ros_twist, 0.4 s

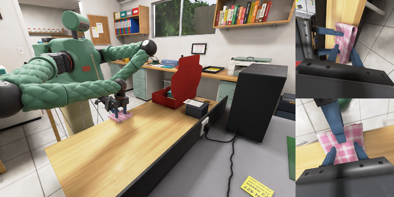R 517 -172 16, -9 4 -99, 37 93 0, 56. L 473 -154 10, 84 -33 -42, -39 16 -91, 38. Base. Camera 1003 -838 468, -36 85 -39, 92 38 -2

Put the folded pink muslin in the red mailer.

right_twist: {linear: {x: 0.000, y: 0.000, z: 0.000}, angular: {x: 0.00, y: 0.00, z: 0.00}}
right_gripper: {position: 0.056}
left_twist: {linear: {x: -0.002, y: 0.000, z: -0.001}, angular: {x: 0.00, y: 0.00, z: 0.00}}
left_gripper: {position: 0.030}
cmd_vel: {linear: {x: 0.000, y: 0.000}, angular: {z: 0.000}}
